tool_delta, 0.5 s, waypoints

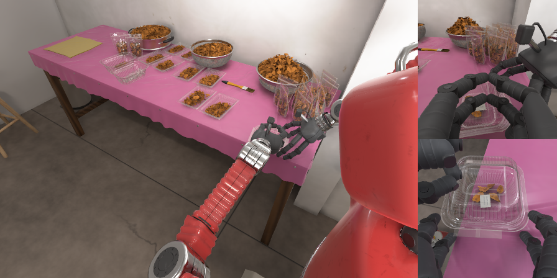R 290 636 647, -59 79 19, 31 0 95, 126, tips 18 -77 145, 18 68 146, -18 60 148, -18 -59 148. L 234 561 628, 48 31 82, 86 0 -51, 0, tips 18 7 146, 18 -6 146, -18 -7 146, -18 6 145. Camera 1414, 0 69 72, 100 0 0

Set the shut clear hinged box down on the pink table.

R510499506500500500500t500495497i500507499m500509499r500491500 L525487402500500500500t500497499i500503498m500504498r500498499
